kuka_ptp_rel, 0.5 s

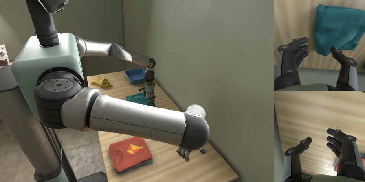R joints 82 32 -114 79 -55 -8 -61, 597 -221 124, 14 -1 -99, -93 -34 -13, 42, tips 0 -31 145, 23 29 147, 0 29 147, -23 28 147. L joints 69 37 -91 63 -72 -12 32, 592 327 112, 0 6 -100, -13 99 6, 63, tips 0 41 145, 23 -40 147, 0 -40 147, -23 -40 147. Torso joints 915. Base. Camera 151 -612 897, 28 77 -57, 94 -34 0

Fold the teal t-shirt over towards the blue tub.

R: PTP_REL {A1 0.06, A2 0.10, A3 0.02, A4 0.33, A5 -0.05, A6 -0.18, A7 0.17}
R: GRIP(41.8)
L: PTP_REL {A1 -1.63, A2 -11.95, A3 -4.65, A4 -19.87, A5 3.93, A6 -0.77, A7 -5.93}
L: GRIP(42.2)
L: SET_thumb({thumb_x 0.0, thumb_y -9.6, thumb_z -0.9})
L: SET_index({index_x 0.0, index_y 8.2, index_z -0.9})
L: SET_middle({middle_x 0.0, middle_y 8.2, middle_z -0.9})
L: SET_ring({ring_x 0.0, ring_y 8.2, ring_z -0.9})
